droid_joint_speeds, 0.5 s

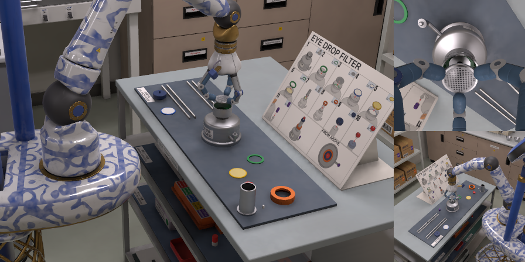R joints -28 25 -3 99 2 55 -94, 480 199 130, 0 0 -100, -47 88 0, 40, tips 0 -28 133, 25 14 132, -24 14 133. Torso joints 488. Base. Camera 103 -1398 949, 16 86 -49, 98 -17 2

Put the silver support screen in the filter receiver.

[0.01, 0.05, 0.01, 0.04, 0.00, -0.09, 0.00, 0.82, 0.000, 0.000, 0.000, 0.000, 0.000, 0.000, 0.000, 0.000, 0.000, 0.000, 0.000, 0.000, 0.000]
